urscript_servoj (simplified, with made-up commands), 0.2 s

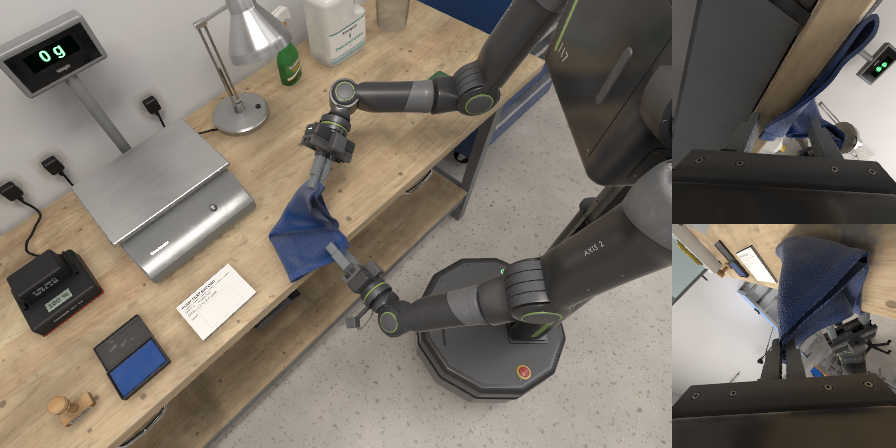R joints 16 3 80 68 -71 54, 557 -53 1035, 32 87 -37, -70 -5 -71, 5. L joints 11 -2 41 117 -57 -20, 513 41 899, 62 -78 -2, 36 27 89, 60. Torso joints 940. Camera 444 473 1743, 8 -51 -85, -100 -2 -8
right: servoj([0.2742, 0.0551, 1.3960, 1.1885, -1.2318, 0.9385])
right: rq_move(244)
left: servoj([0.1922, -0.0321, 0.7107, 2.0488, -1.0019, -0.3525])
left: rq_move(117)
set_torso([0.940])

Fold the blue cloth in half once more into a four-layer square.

right: servoj([0.2742, 0.0551, 1.3955, 1.1890, -1.2315, 0.9404])
right: rq_move(246)
left: servoj([0.1776, -0.0309, 0.7521, 2.0323, -0.9964, -0.2336])
